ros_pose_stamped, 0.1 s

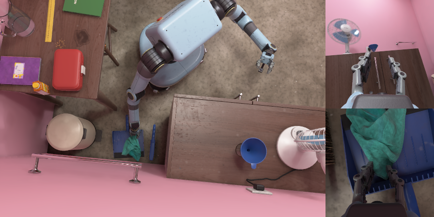R 303 -604 21, 23 -31 -92, -75 -66 3, 34. L 533 217 716, 25 -76 60, -87 -45 -20, 48. Camera 497 -477 2055, -11 9 -99, 64 77 0
right_pose: {position: {x: 0.3031, y: -0.6035, z: 0.0207}, orientation: {x: 0.894, y: -0.402, z: 0.170, w: 0.095}}
right_gripper: {position: 0.0337}
left_pose: {position: {x: 0.5327, y: 0.2174, z: 0.7156}, orientation: {x: 0.325, y: -0.304, z: 0.787, w: 0.426}}
left_gripper: {position: 0.0476}

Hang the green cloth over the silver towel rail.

right_pose: {position: {x: 0.3030, y: -0.6035, z: 0.0202}, orientation: {x: 0.894, y: -0.402, z: 0.170, w: 0.096}}
right_gripper: {position: 0.0000}
left_pose: {position: {x: 0.5329, y: 0.2171, z: 0.7155}, orientation: {x: 0.326, y: -0.304, z: 0.787, w: 0.426}}
